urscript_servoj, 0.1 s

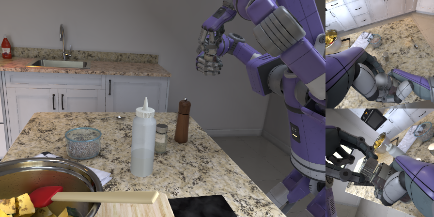R joints 0 111 38 130 -6 30 -151, 364 -58 1231, -42 89 -15, 88 37 -29, 0, tips 16 39 120, 19 50 121, 5 45 120, -11 47 119. L joints 149 10 -66 90 99 -111 109, 391 -80 1294, -18 -32 -93, -92 -28 27, 33, tips 16 -23 124, 24 -70 125, 7 -71 125, -11 -43 55. Torso joints 422. Camera 697 848 1353, -15 -94 -30, -99 13 8
servoj([0.0044, 1.9387, 0.6613, 2.2606, -0.0985, 0.5290, -2.6346]) # right
rq_move(255) # right
set_thumb([0.016, 0.039, 0.120]) # right
set_index([0.019, 0.050, 0.121]) # right
set_middle([0.005, 0.045, 0.120]) # right
set_ring([-0.011, 0.047, 0.119]) # right
servoj([2.5974, 0.1725, -1.1433, 1.5730, 1.7254, -1.9312, 1.9011]) # left
rq_move(168) # left
set_thumb([0.016, -0.023, 0.124]) # left
set_index([0.024, -0.070, 0.125]) # left
set_middle([0.007, -0.071, 0.125]) # left
set_ring([-0.011, -0.043, 0.055]) # left
set_torso([0.422])

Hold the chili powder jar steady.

servoj([0.0004, 1.9366, 0.6636, 2.2555, -0.0958, 0.5346, -2.6384]) # right
set_thumb([0.020, 0.071, 0.104]) # right
set_index([0.020, 0.035, 0.114]) # right
set_middle([0.005, 0.042, 0.119]) # right
set_ring([-0.011, 0.044, 0.118]) # right
servoj([2.5973, 0.1726, -1.1424, 1.5715, 1.7305, -1.9344, 1.8991]) # left
rq_move(208) # left
set_thumb([0.020, -0.065, 0.105]) # left
set_index([0.021, -0.047, 0.117]) # left
set_middle([0.006, -0.050, 0.116]) # left
